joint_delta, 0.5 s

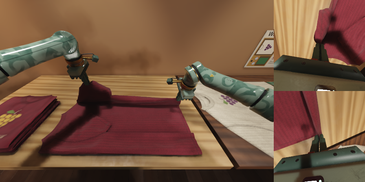R joints 95 38 -79 81 -140 95 -77, 674 -241 78, 34 0 -94, 94 1 34, 5. L joints 115 34 -93 65 121 -102 -27, 689 269 178, 25 0 -97, -97 0 -25, 4. Torso joints 212. Base. Head 0 36. Camera 211 0 461, 81 0 -58, 0 -100 0

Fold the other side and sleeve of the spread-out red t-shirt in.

R490522504550481489533495 L503539497581480517535499
